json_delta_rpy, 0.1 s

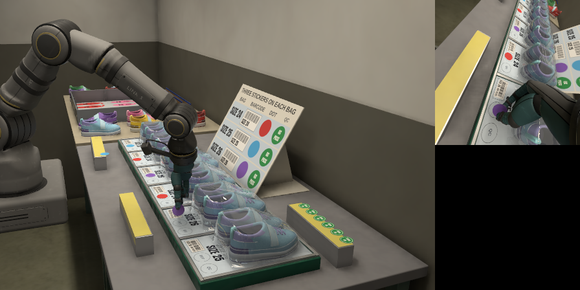R 428 -208 49, -19 -36 -91, 43 81 -41, 3, tips 13 28 105, 13 50 106, 5 37 63. Base. Camera 163 -1134 505, 35 89 -30, 93 -36 1

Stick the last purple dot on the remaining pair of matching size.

{"arm": {"position": {"x": -0.1, "y": 0.5, "z": 0.2}}, "base": {"forward": 0.0, "left": -0.8, "turn_left": 0.0}}
